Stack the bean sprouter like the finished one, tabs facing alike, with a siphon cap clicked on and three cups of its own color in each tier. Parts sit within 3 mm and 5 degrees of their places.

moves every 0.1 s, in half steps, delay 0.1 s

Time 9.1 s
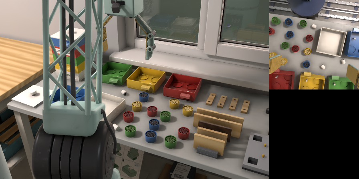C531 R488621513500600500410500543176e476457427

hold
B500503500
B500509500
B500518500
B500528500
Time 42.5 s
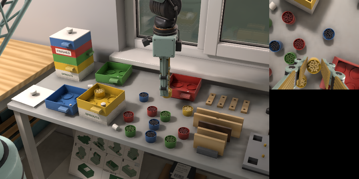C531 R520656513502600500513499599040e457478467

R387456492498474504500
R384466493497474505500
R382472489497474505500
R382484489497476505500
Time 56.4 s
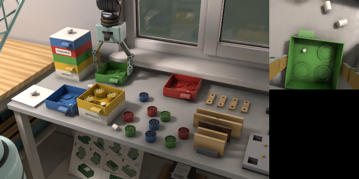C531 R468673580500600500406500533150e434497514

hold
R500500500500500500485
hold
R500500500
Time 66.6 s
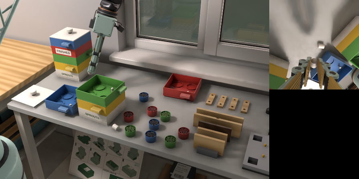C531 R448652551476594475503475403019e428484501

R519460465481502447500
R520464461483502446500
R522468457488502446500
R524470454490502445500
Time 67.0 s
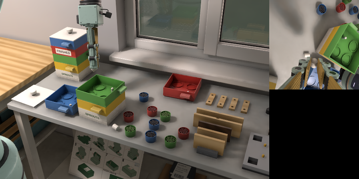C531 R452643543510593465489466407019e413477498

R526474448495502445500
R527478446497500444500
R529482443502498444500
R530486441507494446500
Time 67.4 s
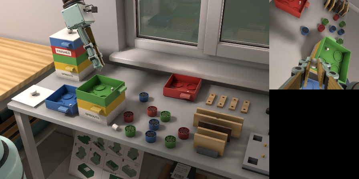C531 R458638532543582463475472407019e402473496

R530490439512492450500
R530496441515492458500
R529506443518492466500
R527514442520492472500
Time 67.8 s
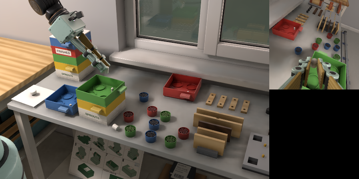C531 R464636519570567474474491404019e396471495

R519532454516492481500
R510554474503496493500
R504552491495500497500
hold
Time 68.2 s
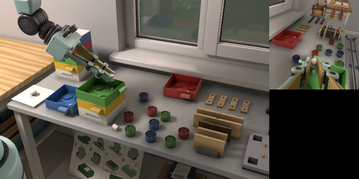C531 R468644511578560484478501402019e398479505

R498504499
hold
hold
R500504500
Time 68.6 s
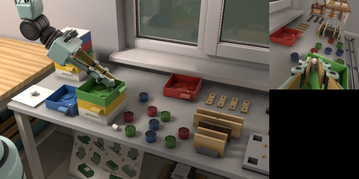C531 R468646511578560482478500402019e398479506

R500514500500498500500
R500518500
R500516500
R500516500
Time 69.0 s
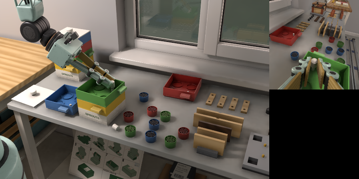C531 R468649511579560483479500402019e398482509

R500520500
R500522500
R500522500
R500520500
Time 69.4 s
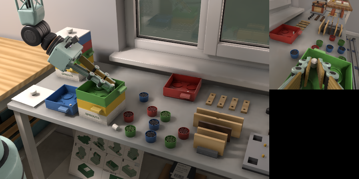C531 R468653511578560483479500402019e399486513

R500516500
R500516500500500504500
hold
R500508500
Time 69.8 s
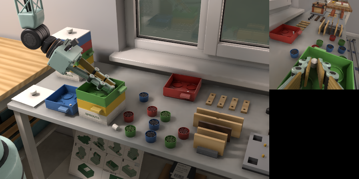C531 R468654511580558483479500402019e399487515

R500498500
R500492500
hold
hold
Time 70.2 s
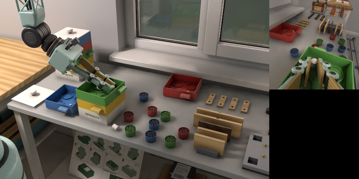C531 R468653511578560483479500402019e399485512

hold
hold
hold
R498502499
R498504499
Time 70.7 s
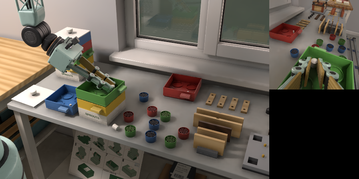C531 R468653511578560483479500402019e399485512

R498504499500500500510
R500502500500500500507
hold
hold
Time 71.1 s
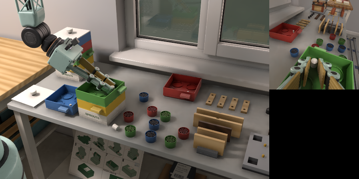C531 R467654511578560483479500402028e399486513

hold
hold
R488474503
R478448501501502503500
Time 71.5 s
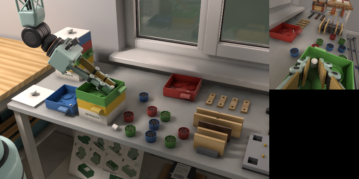C531 R467652511578560483479500402026e398484511

R491442482505516513500
R518456466511532525524
R532468455514538531500
R532476451516536532500
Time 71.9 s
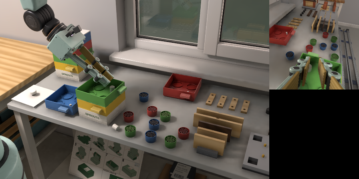C531 R468642505565572474461502408034e403469490

R532488451515534529500
R531494453516530527500
R530498454517528525500
R530500454519528522500
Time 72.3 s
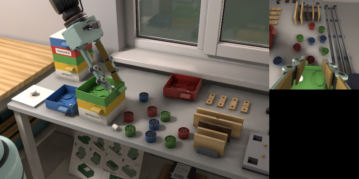C531 R475640495541587472440502420050e414462471

R529506456519526520500
R527508455519526520500
R529514456520524518500
R529522456521524516500
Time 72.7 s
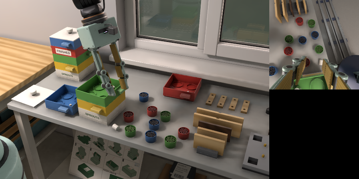C531 R481642485522595479426503433050e423459458

R529528456520524514500
R526530457520522514500
R523542464519520511500
R521552470520520509500
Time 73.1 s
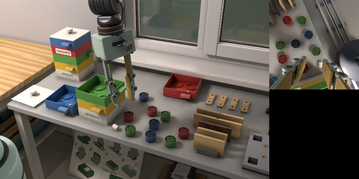C531 R487649476509599492415503447050e435461450

R519560473518518508500
R515564476514516509500
R508574488505510509500
R502562496499504506500
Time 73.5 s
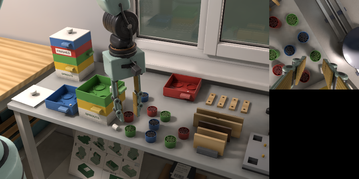C531 R490663472501600501409502458050e453469450

R498532499
hold
hold
hold
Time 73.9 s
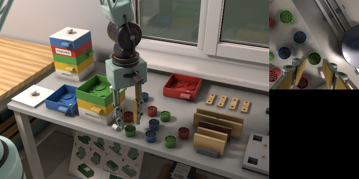C531 R489667472500600500409500458050e456471452

R502512501
R501524503
R499528502
R498520499
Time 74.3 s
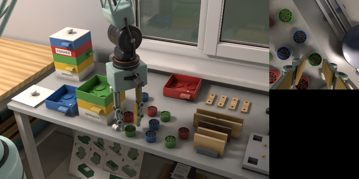C531 R489671472500600500409500458050e460474454

R502514501
R502508501
R500504500
hold
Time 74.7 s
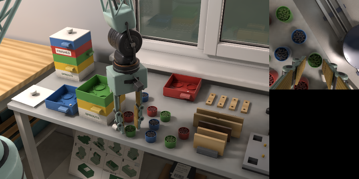C531 R490673472500600500409500458050e462475455

R500500500502500501487
hold
R500500500500500500500
hold
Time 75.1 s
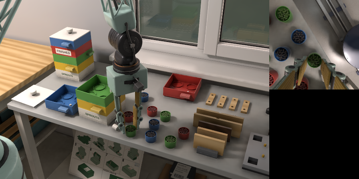C531 R490673472500600501409500458041e462475455

hold
hold
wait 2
R500482500
R500458500
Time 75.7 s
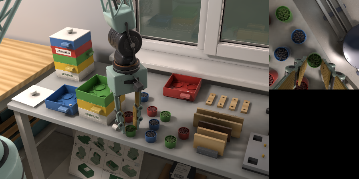C531 R490673472500600501409500458041e460474455

R497422501500504500500
R495398506500510500500
R482384516499516502500
R470388530499516502500
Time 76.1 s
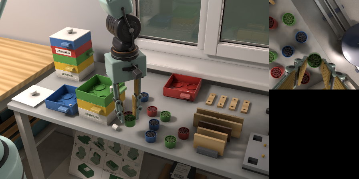C531 R489655473501600501407501463041e442462445

R451400548499512502500
R436418563499510502500
R423450577
R416478582
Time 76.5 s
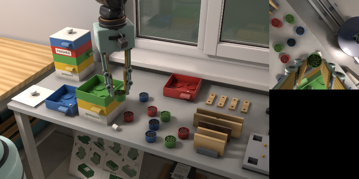C531 R478635484503600499404502472041e421454442

R427512572504502506500
R444532554
R470530530506502505500
hold
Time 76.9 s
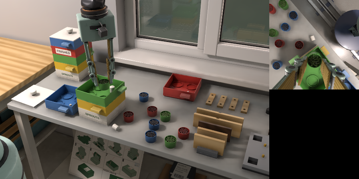C531 R464638497502600499404501473041e418455450

R498502499
hold
hold
R500500500
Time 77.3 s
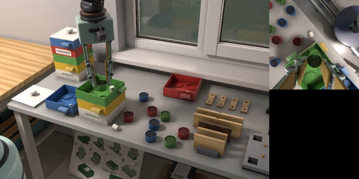C531 R463639498500600501404501473041e419455449

R500510500497500501500
R500526500
R502540501497500501500
R500542500
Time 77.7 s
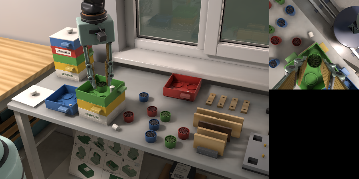C531 R463642498500600500404500473041e423458454

R500536500
R500526500
R500518500
R500512500
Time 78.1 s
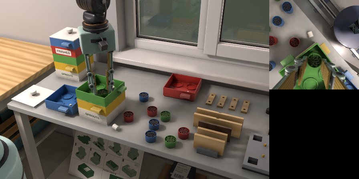C531 R463649498500600500404500473041e427460458

R500506500
R500502500
hold
hold
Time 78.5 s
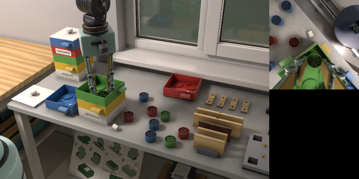C531 R463650498500600500404500473041e427461459

R500502500500500500510
R500502500500500500505
hold
hold
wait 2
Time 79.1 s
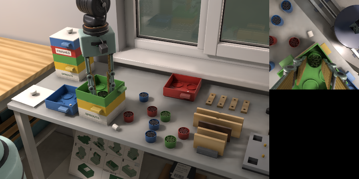C531 R463651498500600500404500473046e428461459

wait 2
R500468500
R507438499500502500500
R540436494500508500500
R584460490500512500504
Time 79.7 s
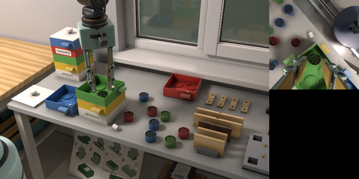C531 R467641497501600500403501476046e423457452

R612486486499516502500
R620504483498518499500
R624524485498518499500
R620534483499516497500
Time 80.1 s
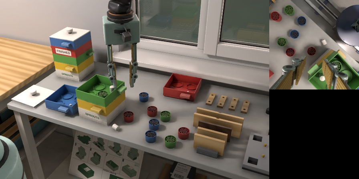C531 R491641494498600500401498488050e437462451

R618548484498516495500
R612560486498518495500
R601572487498518495500
R590582487499518493500
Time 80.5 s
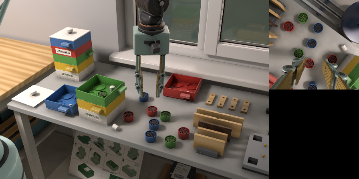C531 R514652491497600500400497500050e457473455

R566584491499516493500
R543576493501512494500
R521546497
R508516497
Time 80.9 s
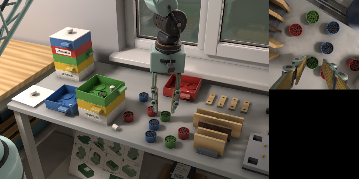C531 R525667489498600500400498509050e471483459

R500500500500500496500
hold
R500504500
R500512500
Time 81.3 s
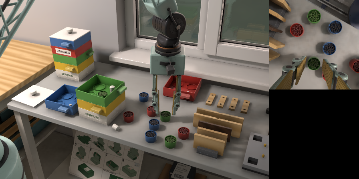C531 R525667489500600500400500509050e470483459

R499524502499500497500
R499528502
R499522502
R500516500
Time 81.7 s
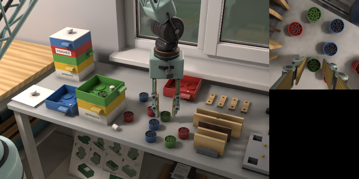C531 R524672490501600499400501509050e473485461

R500508500
hold
hold
R500502500500500500487
hold
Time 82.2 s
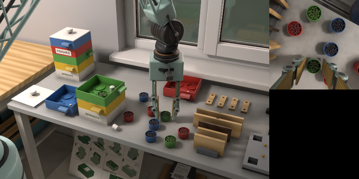C531 R524673490501600499400501509050e474486461

R502500501
hold
hold
hold
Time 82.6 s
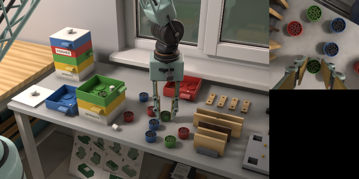C531 R525673490501600499400501509040e474486461

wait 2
R500480500
R496458500
R480430506500496500500
R462416515500490500500
